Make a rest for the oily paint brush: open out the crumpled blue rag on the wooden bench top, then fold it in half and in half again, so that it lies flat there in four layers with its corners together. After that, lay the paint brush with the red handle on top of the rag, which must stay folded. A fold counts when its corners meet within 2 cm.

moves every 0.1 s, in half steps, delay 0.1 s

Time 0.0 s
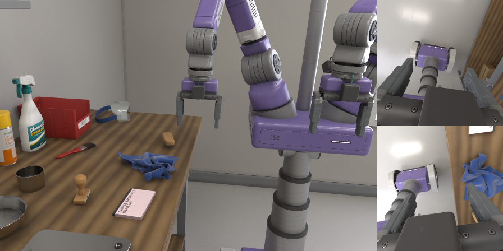C520 R508579471500600500401500513094e529473526 L587567430500600500401500513094e634479480

hold
R495502503 L492504505498502501500
R485504507500500500495 L478508517498506501493
R473508513 L456514535497512502500
R464510518500502500495 L435522551493520504494
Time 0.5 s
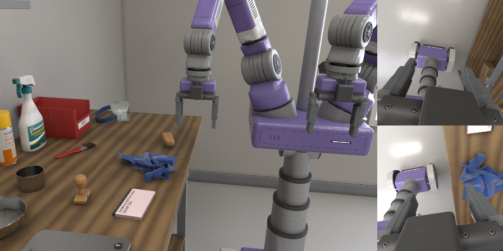C520 R505580473500600500401500513089e528473526 L582568434499600499402499518087e632478481

R457512523 L418528562492524505500
R451514524500500500494 L413532568493524507494
R443518527 L411534569491526508500
R438520530500502500495 L411532569491526508494
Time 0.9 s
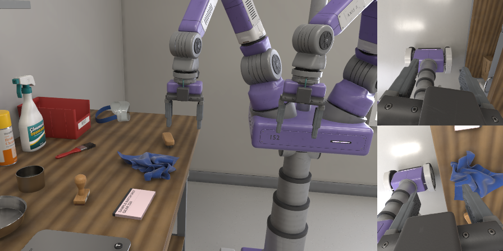C520 R495583478500600500401500514078e526475525 L564575448493600493407496536075e623479485

R435518532 L409532570491528508500
R435518532500502500494 L410532572492526505494
R436518529 L410532572492526505500
R434520530501502502494 L409532570491526508494
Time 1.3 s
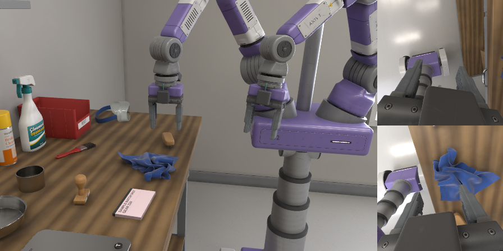C520 R481587485501600500401501515067e521478523 L545582464487598489416495554063e611482491

R435520532 L408532568491526508500
R437520531500502500495 L409532570491528508494
R437522531 L409532570491528508500
R437524531498502501494 L411534569491526508494
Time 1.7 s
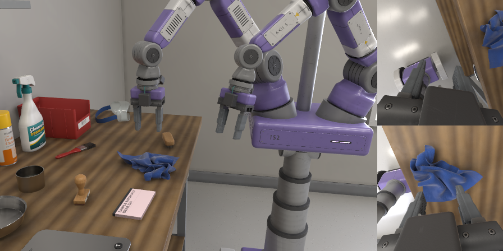C520 R467591493501600500401501516056e515483520 L525589479479597486429495570051e597488498

R438526530 L411538569493526507500
R440528529 L413540568493526507500
R456522521 L437530550493520504500e459540521
R480510510 L474514522e485520495
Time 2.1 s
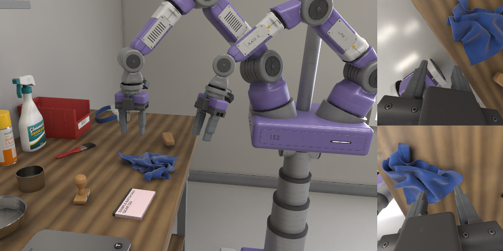C520 R455597499500600499401501517050e508489519 L508597493472595485443497582045e586498505

L497502502e503508475
R503498498 Le507506467
R492506503501500502495 L485508510498504504494e495516482
R471520514 L448530538494516506500
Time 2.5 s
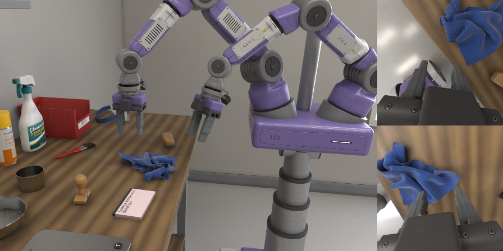C520 R454597499500600500401500517050e507490519 L506598494470594484445496583045e585501500

R466526517500502500500 L439536549493520504500
R480516510 L465522530e477534505
Le496514483
R497500499500500500497 L492504505499504503495
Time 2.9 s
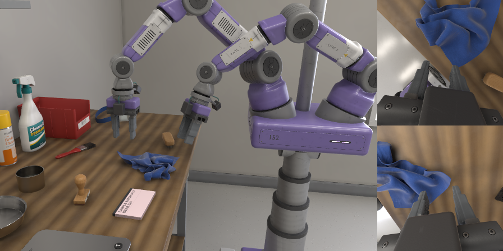C520 R449601502500600500402500518045e504493519 L498603501467593484452498588039e580508502

R483512506 L462524529496512505500e477542505
R473520513 L444536543495516503500e470560509
R482516509 L465524527497510502500e482544495
Le497520481
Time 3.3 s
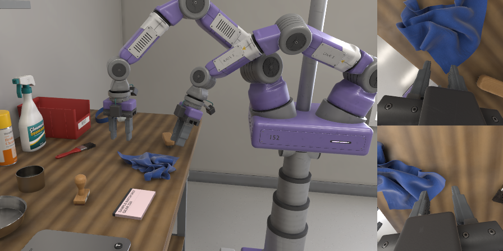C520 R445604503501600500402501518042e501496519 L490608508464592485460500592034e576517502

R503498498 L500500500499502503500
R493506504500500500497 L486510511498506501497
R485514510500500500497 L474514519498508501500
R488510508 L483512514
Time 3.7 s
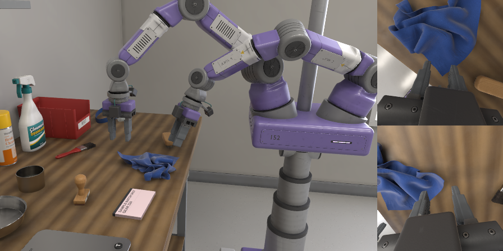C520 R444605504500600500402500518042e500498519 L488610510463592485463500593034e574521502

R497502499500500500497 L497502502
R503498498500500500497
hold
hold
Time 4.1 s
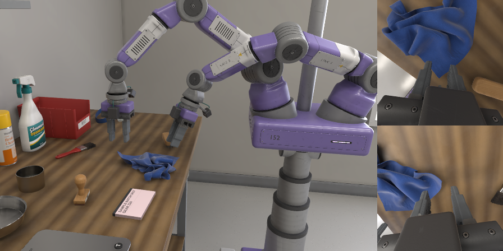C520 R444605504500600500402500518039e499498519 L487610510462591485463500593031e574522502

hold
hold
hold
hold
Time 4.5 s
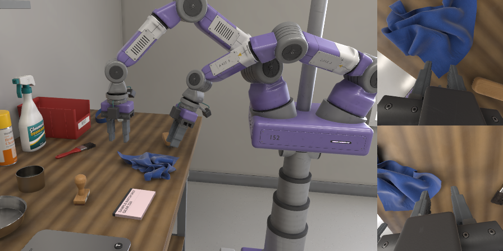C520 R444605504500600500402500518039e499498519 L487610510462591485463500593031e574522502

R500512496500486481500 L496516500
R501524490498472461500e452574502 L491532501500498500500e492532498
R502534489499468453500 L488544500500496500500e490546495
R505536492499472458500 L488546500500496500500e489544502
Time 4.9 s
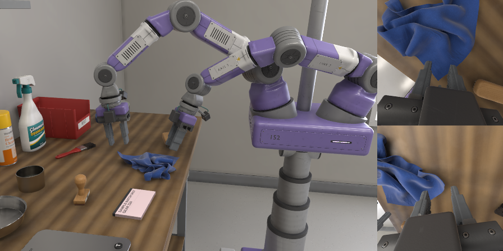C520 R444610503523597501403523502039e491511519 L486616510462591485462500593031e573528502

R511534495499482472500 L493538500e490536506
R513532499 L497524502
R512530500 L499518503
R510528501 L500514500
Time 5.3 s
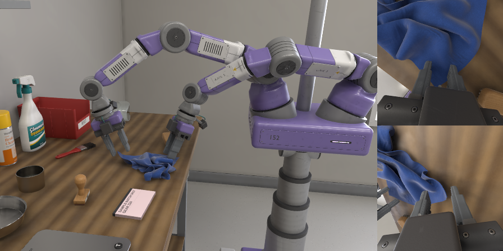C520 R447617502535594502406535494039e487522517 L485622510463591485461500592031e571534503

R506516501 L499510498500498500500
L500504500
R500500500
hold
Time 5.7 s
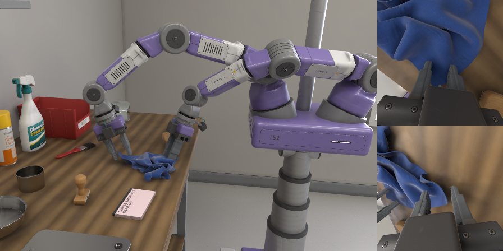C520 R447619502534594502406534494039e487522517 L485623510463591484461500592031e571534504

hold
R500500500500500500481 L500504500
L500508500
hold
R497500499
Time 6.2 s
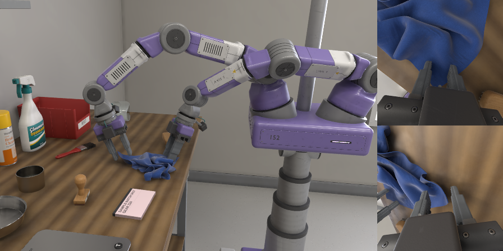C520 R448619502534594502406534494030e487522517 L485623510462591484460500592031e571534504

hold
hold
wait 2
L503510501500500500490
R500500500500500500494 L503510501500500500490
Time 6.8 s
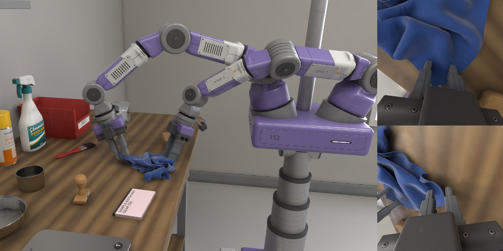C520 R447619502534594502406534494020e487522517 L485623510462591484460500592031e571534504

L504510502500500500490
R500500500500500500480
L507510503
L507510503501500497490
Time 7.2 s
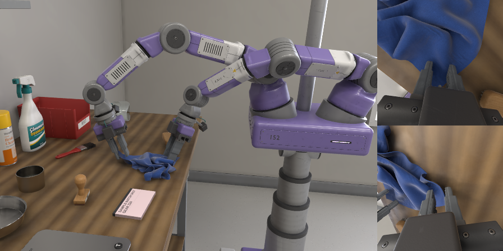C520 R448619502534594502406534494006e487522517 L485623511462591484460500592021e571533504

L504510502501500497490
L503510501502500499494
L503510501502502499494
hold
